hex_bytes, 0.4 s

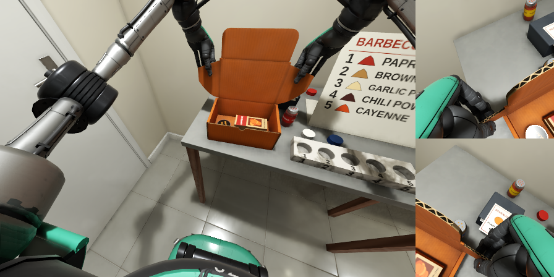R 276 221 433, -33 91 -27, 18 34 92, 3, tips 15 37 125, 21 56 126, 4 55 126, -12 55 122, -27 57 109. L 3 222 505, 17 91 -39, -29 -33 -90, 3, tips 15 -36 125, 21 -53 126, 4 -54 126, -13 -52 122, -28 -57 109. Base. Head 14 41. Camera 414, -3 76 65, 100 4 0

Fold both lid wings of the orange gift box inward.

81A7808316DB977BF8FFF8098427DF7F47AA7E87FE8197F17FD7E17FB7FF7BE80182588883193196D409FFF80B7B07E48028257F47FF80D80280880F80680083A800800800800800800
